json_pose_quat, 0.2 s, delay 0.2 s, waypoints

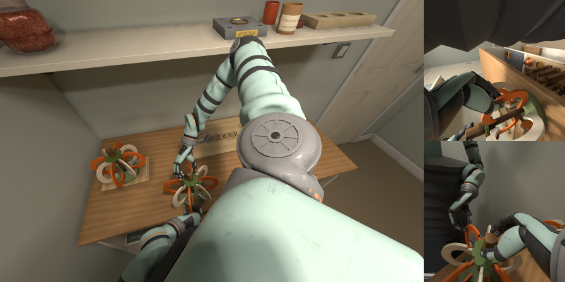R 279 -276 190, -46 20 -87, 38 93 1, 37, tips 13 15 105, 18 64 105, 3 64 105. L 207 -192 116, 52 -52 -68, 72 69 2, 1, tips 13 -30 104, 18 -44 105, 5 -43 105. Base. Head -57 49. Camera 36 -68 742, 35 -55 -76, -84 -55 0
{"right": {"position": [0.279, -0.276, 0.190], "rotation": [0.252, -0.186, -0.948, -0.054], "gripper": 0.037, "thumb": [0.013, 0.015, 0.105], "index": [0.018, 0.064, 0.105], "middle": [0.003, 0.064, 0.105]}, "left": {"position": [0.207, -0.192, 0.116], "rotation": [0.373, 0.364, 0.840, -0.150], "gripper": 0.001, "thumb": [0.013, -0.030, 0.104], "index": [0.018, -0.044, 0.105], "middle": [0.005, -0.043, 0.105]}, "base": [0.000, 0.000, 0.000], "head": [-0.994, 0.855]}

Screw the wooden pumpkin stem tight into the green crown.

{"right": {"position": [0.279, -0.276, 0.189], "rotation": [0.255, -0.136, -0.956, -0.041]}, "left": {"position": [0.206, -0.192, 0.115], "gripper": 0.000, "thumb": [0.014, -0.046, 0.098], "index": [0.017, -0.039, 0.104], "middle": [0.004, -0.035, 0.101]}, "base": [0.000, 0.000, 0.001], "head": [-0.984, 0.853]}
